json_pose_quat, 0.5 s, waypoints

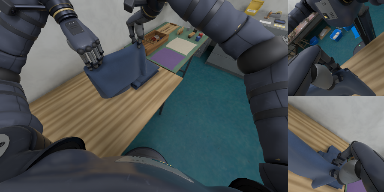R 546 141 354, 1 1 -100, 56 83 1, 3, tips 14 33 124, 22 51 126, 7 52 127, -13 47 122, -28 49 109. L 367 264 353, -1 -1 -100, 56 83 -1, 2, tips 15 -30 124, 21 -48 125, 4 -48 126, -13 -48 122, -28 -49 110. Base. Head 12 56. Camera 121 15 599, 55 12 -83, 21 -98 0
{"right": {"position": [0.546, 0.141, 0.354], "rotation": [0.002, 0.294, 0.956, 0.006], "gripper": 0.003, "thumb": [0.014, 0.033, 0.124], "index": [0.022, 0.051, 0.126], "middle": [0.007, 0.052, 0.127], "ring": [-0.013, 0.047, 0.122], "little": [-0.028, 0.049, 0.109]}, "left": {"position": [0.367, 0.264, 0.353], "rotation": [0.005, -0.293, -0.956, 0.006], "gripper": 0.002, "thumb": [0.015, -0.030, 0.124], "index": [0.021, -0.048, 0.125], "middle": [0.004, -0.048, 0.126], "ring": [-0.013, -0.048, 0.122], "little": [-0.028, -0.049, 0.110]}, "base": [0.000, 0.000, 0.000], "head": [0.209, 0.979]}

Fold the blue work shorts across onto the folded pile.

{"right": {"position": [0.546, 0.140, 0.353], "gripper": 0.000, "thumb": [0.020, 0.073, 0.104], "index": [0.019, 0.027, 0.114], "middle": [0.005, 0.037, 0.119]}, "left": {"position": [0.366, 0.263, 0.354], "rotation": [0.004, -0.293, -0.956, 0.005], "gripper": 0.000, "thumb": [0.020, -0.069, 0.106], "index": [0.018, -0.026, 0.113], "middle": [0.005, -0.036, 0.119], "ring": [-0.013, -0.046, 0.122]}, "base": [0.000, 0.000, -0.283]}
